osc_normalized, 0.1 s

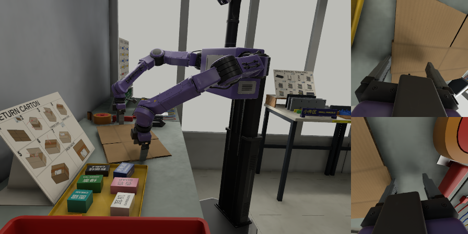R 579 -303 34, 0 -1 -100, 2 -100 1, 68. L 573 141 34, 0 -39 -92, 2 -92 39, 94. Base. Camera 820 1062 438, -39 -88 -25, -92 39 5

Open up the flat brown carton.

[-0.036, 0.013, 0.084, 0.000, 0.000, 0.000, -0.49, -0.035, -0.002, 0.016, -0.102, -0.013, 0.001, -0.99, 0.000, 0.000, 0.000]
